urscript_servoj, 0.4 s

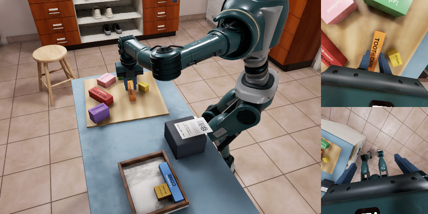R joints 122 31 -93 98 -60 100 -111, 404 -102 1165, 0 0 -100, 0 -100 0, 110. L joints 95 72 -107 109 -92 78 -13, 412 358 900, 0 0 -100, -76 -65 0, 26. Torso joints 393. Base. Camera -123 1100 1560, 35 -67 -65, -88 -47 1
servoj([2.1320, 0.5408, -1.6151, 1.7187, -1.0556, 1.7376, -1.9291]) # right
rq_move(0) # right
servoj([1.6531, 1.2555, -1.8618, 1.8938, -1.6133, 1.3589, -0.2236]) # left
rq_move(196) # left
set_torso([0.393])
set_base([0.000, 0.000, 0.0000])

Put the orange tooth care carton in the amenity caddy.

servoj([1.6850, 1.2712, -1.8365, 1.9066, -1.5897, 1.4096, -0.2303]) # left
rq_move(209) # left
set_base([0.000, 0.000, -0.0002])
